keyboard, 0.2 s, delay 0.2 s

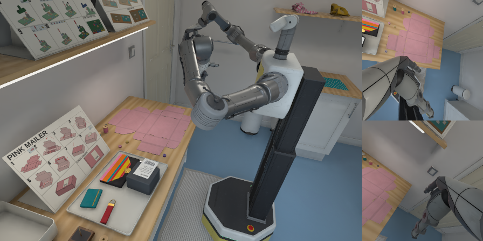R 88 380 1521, 0 100 0, -96 0 28, 73, tips 9 -10 133, 17 111 135, 7 47 81, -11 44 72. L 164 404 1082, 63 45 64, 62 -78 -6, 74, tips 9 10 133, 16 -112 134, 7 -47 81, -11 -44 71. Base. Camera 851, 4 55 83, 100 -7 0

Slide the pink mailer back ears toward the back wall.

L> a59 r30 i6 q16 l32 x1
